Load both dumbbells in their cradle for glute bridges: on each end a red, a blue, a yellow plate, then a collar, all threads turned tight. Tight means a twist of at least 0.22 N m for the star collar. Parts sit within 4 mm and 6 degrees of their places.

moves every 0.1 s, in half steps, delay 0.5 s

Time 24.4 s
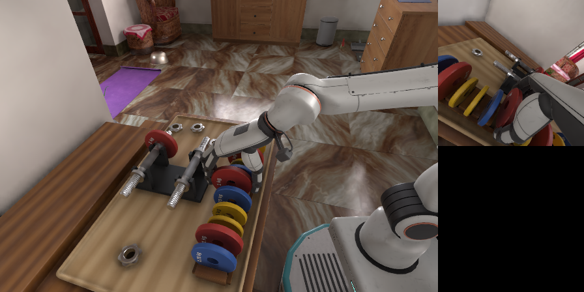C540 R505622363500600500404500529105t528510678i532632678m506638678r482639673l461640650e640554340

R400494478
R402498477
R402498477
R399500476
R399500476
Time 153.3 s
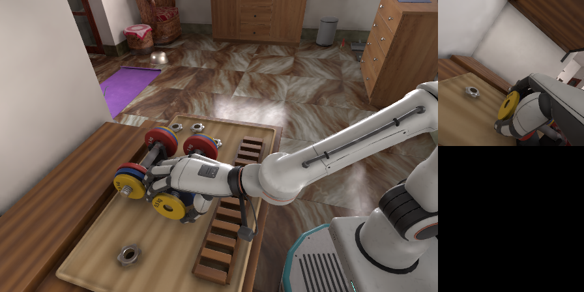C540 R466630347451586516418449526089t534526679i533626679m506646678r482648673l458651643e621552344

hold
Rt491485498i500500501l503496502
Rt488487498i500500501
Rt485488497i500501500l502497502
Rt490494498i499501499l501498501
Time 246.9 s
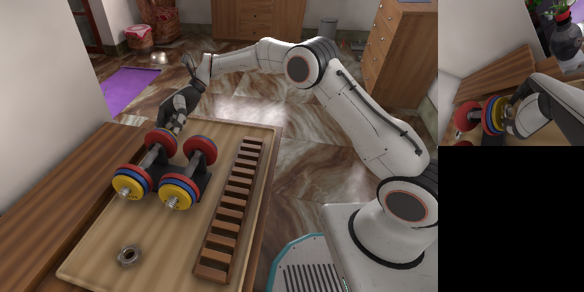C540 R451627416489539408417547529021t520537676i522594678m509564589r486561579l469560572e551559390

Rt500499500i500501500
R502500496t500499500i500502500
Rt500498500i500502500
Rt501494500i500506500m500499502r500499502l500499502
R502498496t501488500i499513500m500499508
Rt502482499i499519499m500497511r500497509l501497507
Rt502483500i499512500m500498510r500498506l502496506
Rt501492500i500504500m499500508l501498507
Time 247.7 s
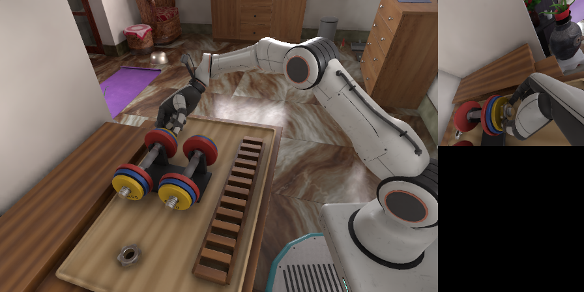C540 R451627416489539408417547530025t520534676i522597678m509564589r486561579l469560572e551559390

Rt500501500r500500503l501499505
R503498500t499505500m500501503l500501504
R504496504501500504500t500504500r500500503l501500503
R505494509504500513500m500500501r500500503
R505494506506500521500r500500503
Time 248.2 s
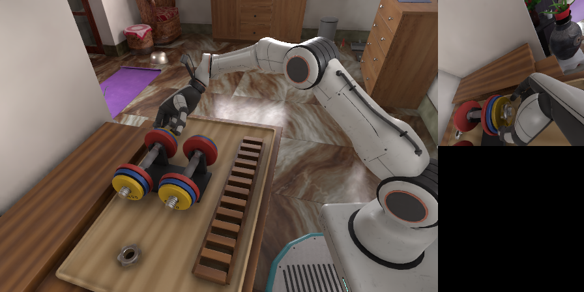C540 R451627416489539408417547530052t522515676i521614678m509561603r486558587l469555580e551558390

R506496500510500529500r500500503
R506496497512500533500r500499502
R506496497510500534500
R506498497510502534500
R506498497510502534500
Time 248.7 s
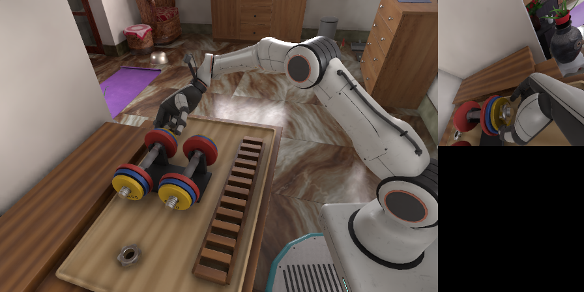C540 R451627417486540409413539531047t521520676i521614678m509562605r486558592l470555584e553557390

R509496497510500534500
R507498496509500533500
R506500497509500533500
R506498497510500534500
R506498497509500533500
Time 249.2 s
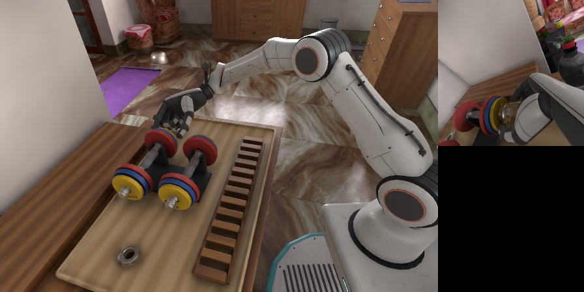C540 R451627417472543414406506533047t522520676i521613678m509562605r486557594l470555584e556553389

R506498497507500534500
R506500497509500533500
R504502496507500531500
R503500497505498520500
hold
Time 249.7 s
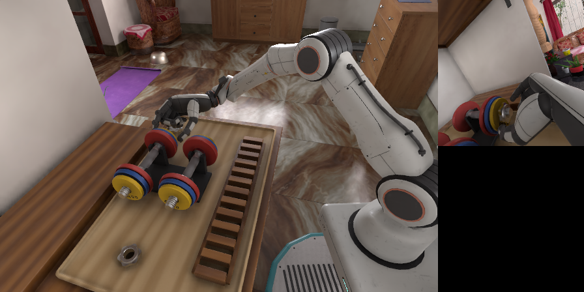C540 R452626417459541418409473532047t522520676i521613678m509562605r486557594l470555584e557555391

hold
R502498496
Rt500503500i500497500
R502498496t500508500i500492500
R500498494t500503500i500497500
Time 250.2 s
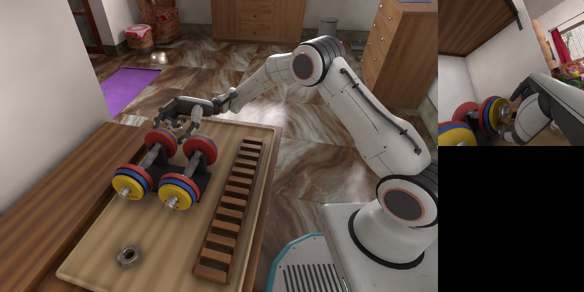C540 R452627417451536421417452529047t522520676i521613678m509562605r486557594l470555584e556559394

R500498494t500513499i501487499m500500497r500501497l500500498
R503498494t500502500i500496500m500500501r499500500l500500501
R503498494t500503500i500496500m500500501r500500501l500500501
R500498494t500503500i500496499m500500501r500500501l500500501
R499498493t501516498i501483497m500500496r500501496l500501497
R499498493t502524495i503476494r500500496l501501496
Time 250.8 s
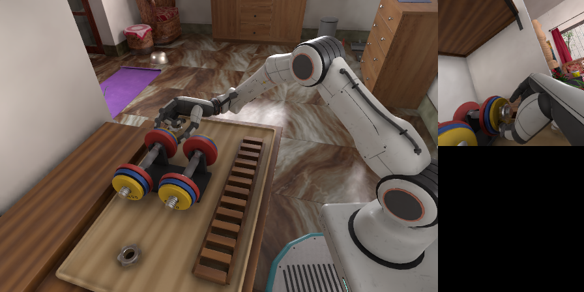C540 R452627417451536420417452529039t522525676i521608678m509562605r486557594l470555584e556559394

R500496494t500499501i499505501m500500502r500500501l501500501
Rt503495501i499508501m500500503l500500502
Rt503493502i498510502m500500503
Rt504495501l500500501
Ri499500500m500500501
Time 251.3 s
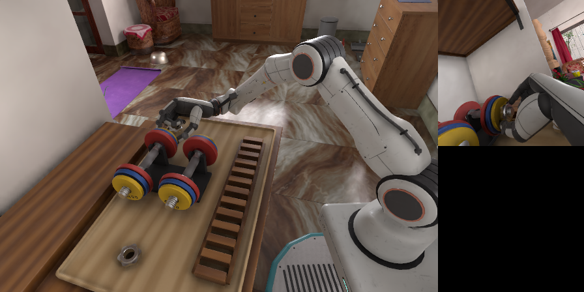C540 R452627415451536420417452529025t520533676i522596677m509562603r486558591l469556583e556559393

Rt503501500i500496500
Rt502502500i500490500
R500498494t502505499i501496499
R499498493499500499500t503516497i502487497m500500497r500500498l500500498
R499498493497502497500t504530493i503477493m500499495r500500496l501500496
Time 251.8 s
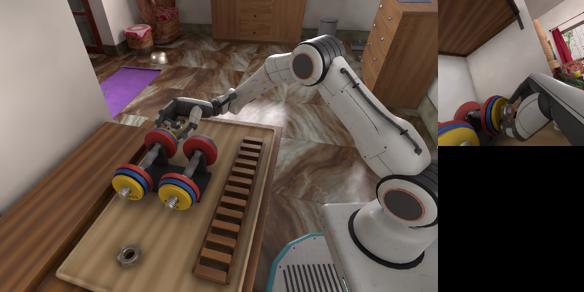C540 R452627415451536420417452529032t519530677i521605679m509561605r486557593l470556584e556559393

R499498496496502493500t505536490i504469490r500500496
R499496496496500487500m500500495r500500496l501501496
R497496497494500479500i504471491m500500495r500500496l501501496
R497498497491502470500r500500496
R497498497491502467500t508532491m500500496r500501496l500501497
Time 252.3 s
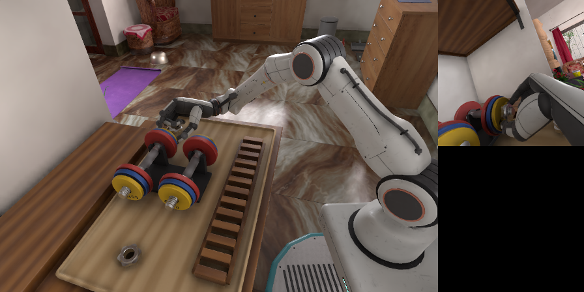C540 R452627415452536420417453529024t519534676i522597677m509561604r486557593l470556584e556558393

R497498497490500466500i503472491m500500496r500501496l500501497
R497500497491500464500t511534490i503471491m500500496r499501496l500501497
R501498499503500506500t511534490m500501496r499501496l500501497
hold
hold
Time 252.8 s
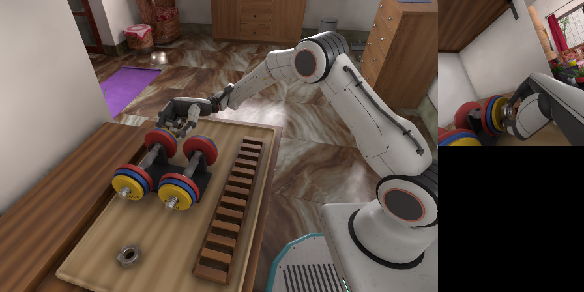C540 R451627415459539418409473532019t515537676i523594677m509561596r486557585l470557577e557554391

Ri504470490m500502498r500502499l500501499
hold
Rt505525493i503477493m500501499
Rt502509498i502492498m500499501r500499500l500499500
R501496499t500499500i501500500l500499501
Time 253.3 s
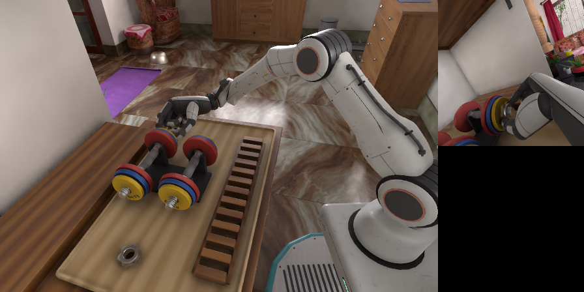C540 R452627415461540417408477532020t519537676i522595677m509562590r486558581l469559573e557554391

Ri500501500m500499501
Rt501498500i500502500
Rt501498500i500503500l501500500
Rt501494500i500506500m500499503r500499502l501499502
R501496499t502487500i500513500m500499508
Rt504482500i500516500m500500509r500499508l501498508
R503498500t504484500i500510500m500500509
Rt502494500m500500507
